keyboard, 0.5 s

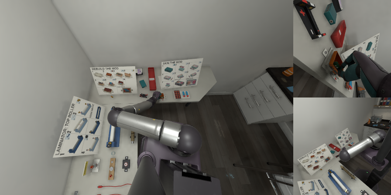R 132 909 464, 59 80 14, -2 -16 99, 0, tips 15 37 124, 16 54 126, 6 45 62, -10 43 56, -22 42 50. Base. Camera 1771, 0 89 45, 100 0 0

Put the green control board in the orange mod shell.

> f1 z9 thumb -3 -16 3 index -3 18 3 middle 0 0 3 ring 0 -2 3 little 0 -1 3
